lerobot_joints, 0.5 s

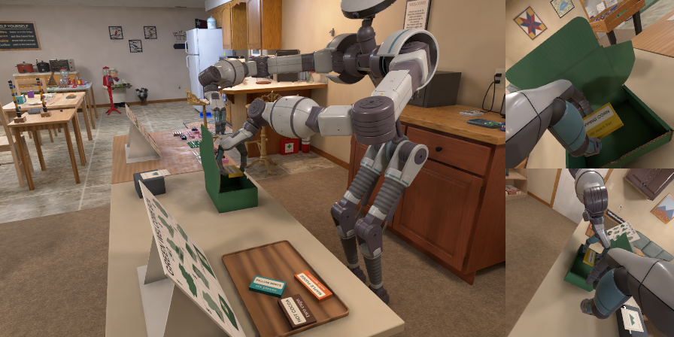R joints 105 58 -85 96 112 -61 -49, 710 -231 236, 0 0 -100, 16 99 0, 34, tips 22 31 153, 29 86 154, 6 86 155. L joints 93 36 -85 106 35 -74 73, 747 28 130, 3 0 -100, -100 5 -3, 54, tips 21 -16 153, 29 -90 155, 6 -90 155. Torso joints 475. Base. Camera 1126 1207 586, -35 -87 -35, -93 38 -2
{"right_j1.pos": 104.8, "right_j2.pos": 57.5, "right_j3.pos": -85.3, "right_j4.pos": 96.5, "right_j5.pos": 112.1, "right_j6.pos": -61.3, "right_j7.pos": -49.4, "right_grip.pos": 29, "right_thumb_x.pos": 21.5, "right_thumb_y.pos": 31.3, "right_thumb_z.pos": 153.5, "right_index_x.pos": 29.3, "right_index_y.pos": 85.6, "right_index_z.pos": 154.4, "right_middle_x.pos": 5.8, "right_middle_y.pos": 85.7, "right_middle_z.pos": 154.7, "left_j1.pos": 93.0, "left_j2.pos": 35.6, "left_j3.pos": -85.2, "left_j4.pos": 106.3, "left_j5.pos": 35.3, "left_j6.pos": -74.2, "left_j7.pos": 73.4, "left_grip.pos": 45, "left_thumb_x.pos": 21.1, "left_thumb_y.pos": -16.1, "left_thumb_z.pos": 153.2, "left_index_x.pos": 29.4, "left_index_y.pos": -90.2, "left_index_z.pos": 155.0, "left_middle_x.pos": 5.6, "left_middle_y.pos": -90.2, "left_middle_z.pos": 154.6, "t1.pos": 474.7, "forward.pos": 0.0, "left.pos": 0.0, "turn_left.pos": 0.0}

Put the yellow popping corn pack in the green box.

{"right_j1.pos": 104.8, "right_j2.pos": 57.6, "right_j3.pos": -85.3, "right_j4.pos": 96.5, "right_j5.pos": 112.1, "right_j6.pos": -61.2, "right_j7.pos": -49.5, "right_grip.pos": 28, "right_thumb_x.pos": 21.6, "right_thumb_y.pos": 31.3, "right_thumb_z.pos": 153.5, "right_index_x.pos": 29.3, "right_index_y.pos": 86.0, "right_index_z.pos": 154.4, "right_middle_x.pos": 5.8, "right_middle_y.pos": 86.2, "right_middle_z.pos": 153.9, "left_j1.pos": 87.3, "left_j2.pos": 33.2, "left_j3.pos": -88.3, "left_j4.pos": 100.1, "left_j5.pos": 28.0, "left_j6.pos": -68.5, "left_j7.pos": 75.9, "left_grip.pos": 33, "left_thumb_x.pos": 22.1, "left_thumb_y.pos": -22.7, "left_thumb_z.pos": 152.7, "left_index_x.pos": 29.4, "left_index_y.pos": -86.1, "left_index_z.pos": 154.4, "left_middle_x.pos": 5.6, "left_middle_y.pos": -88.1, "left_middle_z.pos": 154.2, "t1.pos": 475.0, "forward.pos": 0.0, "left.pos": 0.0, "turn_left.pos": 0.0}
